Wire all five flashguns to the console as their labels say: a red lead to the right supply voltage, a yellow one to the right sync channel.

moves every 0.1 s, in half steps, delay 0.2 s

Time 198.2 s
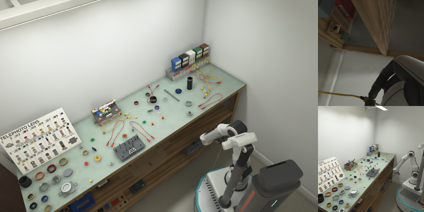C545 R626901526579559487512507599000t526553655i526579656m509564589r485562579l469559572e606769457

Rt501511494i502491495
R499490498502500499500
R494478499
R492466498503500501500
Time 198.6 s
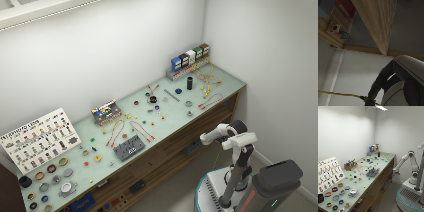C545 R626900526580559487512506599000t526553654i526579656m509564589r485562579l469559572e606769456

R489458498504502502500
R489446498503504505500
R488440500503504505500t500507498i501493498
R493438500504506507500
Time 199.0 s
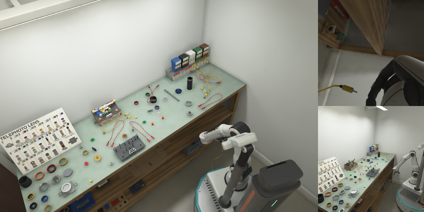C545 R623890526578561487513504599000t526558652i527575654m509564589r485562579l469559572e610767449

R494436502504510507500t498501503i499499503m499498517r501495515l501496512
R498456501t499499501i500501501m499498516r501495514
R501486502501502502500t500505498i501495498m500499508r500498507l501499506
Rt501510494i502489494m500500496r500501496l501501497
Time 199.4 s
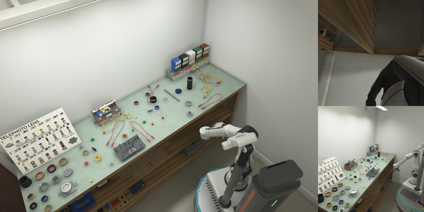C545 R622880526575565486517502598000t525557655i527576657m509561603r486557592l469555583e617765440

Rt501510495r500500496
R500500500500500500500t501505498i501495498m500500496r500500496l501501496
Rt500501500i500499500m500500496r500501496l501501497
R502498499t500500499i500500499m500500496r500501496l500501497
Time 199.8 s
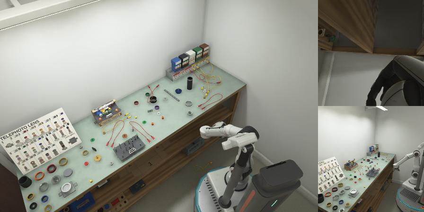C545 R622880527575565486517502598000t525558654i527574656m509561598r486557587l470557579e617765440

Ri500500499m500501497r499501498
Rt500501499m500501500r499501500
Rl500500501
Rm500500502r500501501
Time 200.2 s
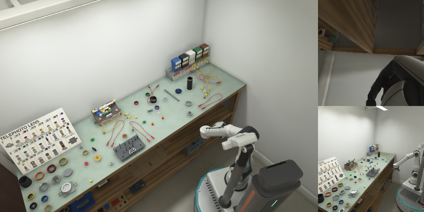C545 R622880526575565486517502598000t524557654i527575656m509562594r486558584l469558576e617765440

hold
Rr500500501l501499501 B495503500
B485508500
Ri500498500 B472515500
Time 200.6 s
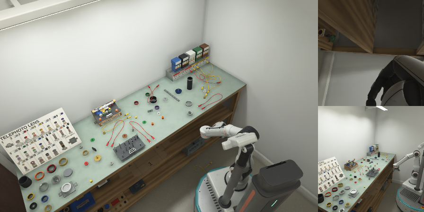C545 R622880526575565486517502598000t524557654i527576656m509562596r486559585l469557577e617765440

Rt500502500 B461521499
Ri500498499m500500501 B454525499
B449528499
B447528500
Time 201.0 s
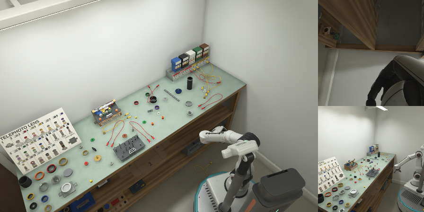C545 R618880509575565485518502598000t524557654i526575657m509562596r486558586l470557578e612765422

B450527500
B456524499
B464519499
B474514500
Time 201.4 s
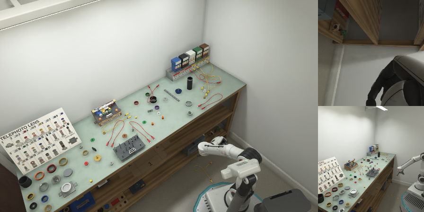C545 R612880484575565486517501598000t524557654i526575657m509562597r486558586l470557578e607765398

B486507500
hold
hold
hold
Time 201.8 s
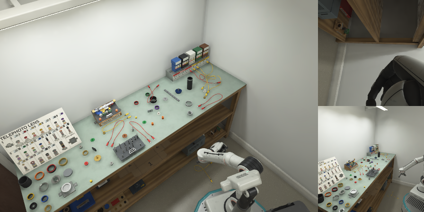C545 R610880476575565486517501598000t524557654i526575657m509562597r486558586l470557578e605765389

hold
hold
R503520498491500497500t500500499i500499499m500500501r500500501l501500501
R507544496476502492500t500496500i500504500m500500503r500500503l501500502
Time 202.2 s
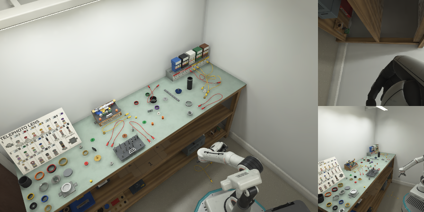C545 R610880476575565485518502598000t524557654i526576657m509562597r486558586l470557578e605765390

R511562495462502489500t500491501i499510500m500498505r500498505l500499506
R514572496453502490500t500490500i499511500m500498506r500498505l500499506
R516584495444502491500t500493500i499507500m500499504r500499504l500499503
R517594493437502496500m500501503l501500501
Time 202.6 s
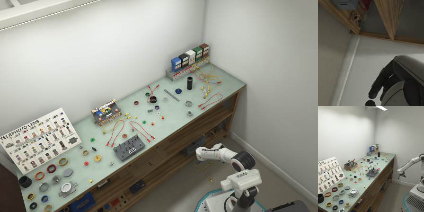C545 R613894474579550465521532593003t524548654i526586656m509560603r486556592l469556584e596768405

R516598495436502504500r500501502
R514596496436500511500m500502502
R509596499437498520500
R507594503439498528500
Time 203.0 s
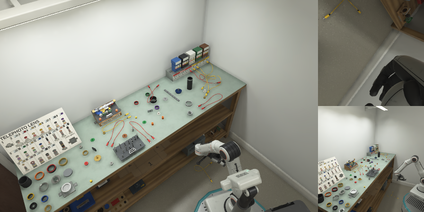C545 R616912472578531446521569569007t524546654i525587656m509561605r486557594l470556584e588782431

R503592508445496536500t500501500
R499590510451492542500
R494588513455490549500
R492586517461488554500
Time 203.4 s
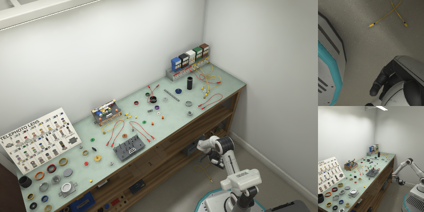C545 R615935473573523436494596527006t524547654i525587656m509562606r486557594l470556584e589801450

R490584521469486559500
R488580522476484561500
R485578524482482564500
R483578528488480565500
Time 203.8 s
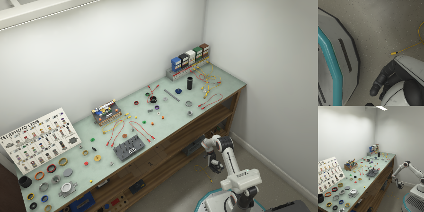C545 R613953477569535437457590503006t524547654i525587656m509562606r486557594l470556584e596817462

R483576528497480564500
R484580530502480565500
R485580529508480564500
R485584529513482563500
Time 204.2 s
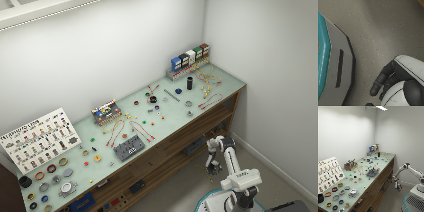C545 R608972483555562444421559487006t524547654i525587656m509562606r486557594l470556584e604831468

R484586527520482559500
R484592527523484557500
R486594526526486550500
R490594521527488542500
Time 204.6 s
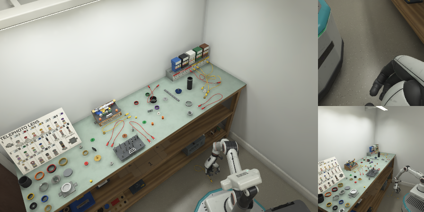C545 R603994490529587459405522479006t524547654i525587656m509562606r486557594l470556584e614847470

R493586514526490533500
R496574508521494525500
R498558504513498513500
R500542500
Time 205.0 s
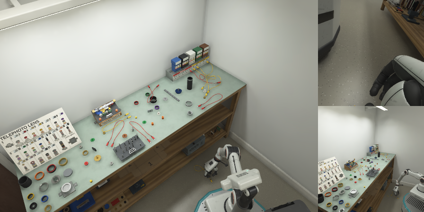C545 R600999494506597477403500474006t524547654i525587656m509562606r486557594l470556584e620865469

R501522502
hold
hold
hold
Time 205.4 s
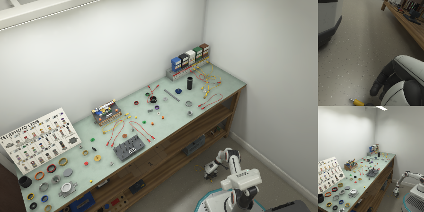C545 R600999495506597478403500474006t524547654i525587656m509562606r486557594l470556584e621871468

R503516491
R507536481500502500500
R506538480
R504524488
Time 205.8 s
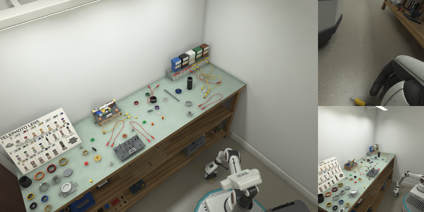C545 R601999492506597478403500474006t524547654i525587656m509562606r486557594l470556584e621874467

R501514494
R500508500
R500504500
hold
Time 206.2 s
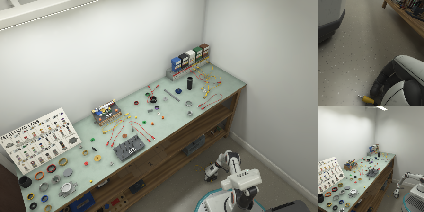C545 R601999491505597478403500475006t524547654i525587656m509562606r486557594l470556584e621878466

hold
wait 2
R500500500
R500502500
R500502500
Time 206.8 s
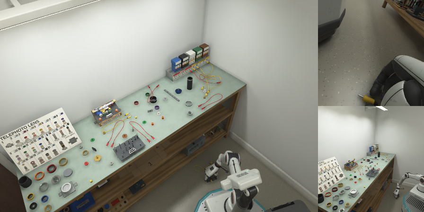C545 R601999491505597478403500475006t524547654i525587656m509562606r486557594l470556584e621878466

R500502500
Rt500501500i500499500m500500499r500500499
Rt500504498i500495498m500500496r500500496l500500497
Rt501508497i501491496m500499495
Rt501510497i502490496m500500495r500500496l501501496
Rt501508498m500500495r500500496l501501496
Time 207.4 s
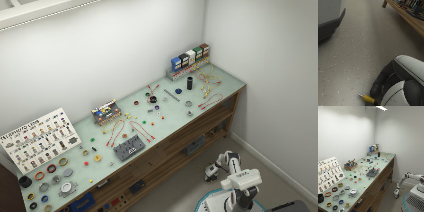C545 R601999491505597478403500475000t525551652i526582654m509562602r486557591l470556582e621879466

Rt500503500i500497500m500500496r500500496
Rt500500501i500499501m500500496r500501496l500501497
R500500500m500500496r500501496l500501497
R500502500t500502499i500498499m500500496r499501496l500501497
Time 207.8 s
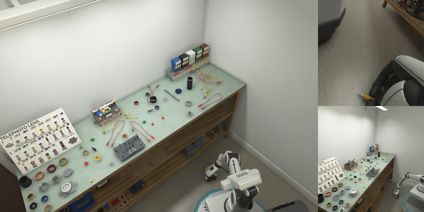C545 R601999491505597478403500475000t525554653i526581655m510562597r486557586l470557578e621879466

Ri500497498m500500496r499501496l500501497
Rt500504498i501496498m500501497l500501497
Rt500505498i501495498m500502498r500502498l500501498
Rt500506498i501494498m500502498
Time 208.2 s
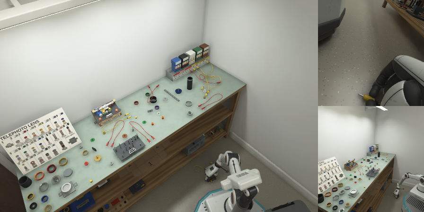C545 R601999491505597478403500475000t525554652i526581654m510562591r486558581l469559574e621879466

Ri501493497r500502499
Rt500508498i501492497
hold
R500486500t501508497
R499460503
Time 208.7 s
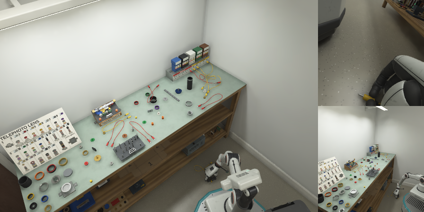C545 R601999491505597478403500475000t525554653i526580655m510564589r486561580l469559572e621879466

R499428517t501509496i502491496
R499400539t501508497
R499380560499500498500t501509496
R497372576
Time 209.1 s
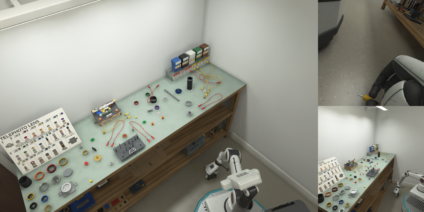C545 R601999497506598479403500475000t525554653i527580656m510564589r486561580l469559572e622865469

R496366574t501510496i501490495
R497358564
R496356538
R495354511497502499500
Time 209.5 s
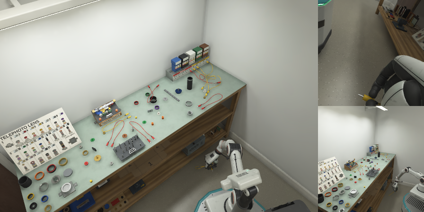C545 R601986510506598480403501475000t524555654i526580656m510564589r486561580l469559572e620846470

R492358488497510499500
R492368469498518501500
R494378458497524502500
R494382451496530501500
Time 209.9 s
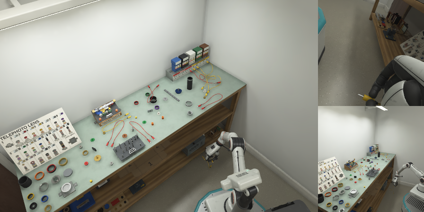C545 R599956509505598480402501481000t524555654i526580656m510564589r486561580l469559572e620818463

R495386448496536501500
R495388448497538502500
R495384456498536501500
R496398464498530501500
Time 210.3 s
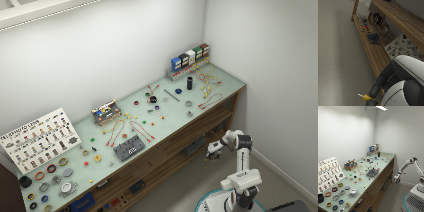C545 R597931498499598479400500507000t524555654i526580656m510564589r486561580l469559572e621793446

R495422474496524501500
R497446485496516501500
R499460491498512501500
R500468493498510501500
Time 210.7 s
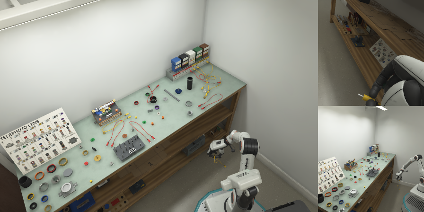C545 R596912492495598479404500527000t524555654i526580656m510564589r486561580l469559572e620779430

R500470493498508501500
R499468496500508500500
R499468496500508500500t502508497i502492496r499501499
R499470496498508501500t501507497
